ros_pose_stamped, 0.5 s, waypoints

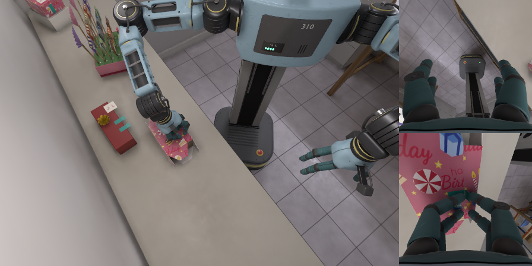R 367 -335 932, -11 25 -96, -67 70 26, 6, tips 19 -8 128, 19 14 131, -19 13 131, -19 -11 130. L 509 114 1120, 0 0 -100, 0 -100 0, 112, tips 19 66 131, 19 -66 131, -19 -66 131, -19 66 131. Base. Camera 718 -192 1680, -43 -8 -90, -14 99 -2
right_pose: {position: {x: 0.3671, y: -0.3346, z: 0.9323}, orientation: {x: 0.363, y: -0.921, z: -0.139, w: 0.005}}
right_gripper: {position: 0.0056}
right_thumb: {thumb_x: 0.0186, thumb_y: -0.0079, thumb_z: 0.1278}
right_index: {index_x: 0.0186, index_y: 0.0140, index_z: 0.1310}
right_middle: {middle_x: -0.0186, middle_y: 0.0127, middle_z: 0.1307}
right_ring: {ring_x: -0.0186, ring_y: -0.0115, ring_z: 0.1305}
left_pose: {position: {x: 0.5093, y: 0.1141, z: 1.1196}, orientation: {x: -1.000, y: 0.000, z: 0.001, w: 0.001}}
left_gripper: {position: 0.1117}
left_thumb: {thumb_x: 0.0186, thumb_y: 0.0661, thumb_z: 0.1310}
left_index: {index_x: 0.0186, index_y: -0.0661, index_z: 0.1310}
left_middle: {middle_x: -0.0186, middle_y: -0.0661, middle_z: 0.1310}
left_ring: {ring_x: -0.0186, ring_y: 0.0661, ring_z: 0.1310}
base: {forward: 0.0000, left: 0.0000, turn_left: 0.000}

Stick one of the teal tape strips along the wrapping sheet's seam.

right_pose: {position: {x: 0.3620, y: -0.3296, z: 0.9322}, orientation: {x: 0.363, y: -0.921, z: -0.141, w: 0.004}}
right_gripper: {position: 0.0309}
right_thumb: {thumb_x: 0.0185, thumb_y: -0.0299, thumb_z: 0.1331}
right_index: {index_x: 0.0186, index_y: 0.0189, index_z: 0.1308}
right_middle: {middle_x: -0.0186, middle_y: 0.0177, middle_z: 0.1307}
right_ring: {ring_x: -0.0186, ring_y: -0.0177, ring_z: 0.1314}
left_pose: {position: {x: 0.5085, y: 0.1148, z: 1.1199}, orientation: {x: -1.000, y: 0.000, z: 0.001, w: 0.001}}
base: {forward: 0.0001, left: 0.0000, turn_left: 0.000}
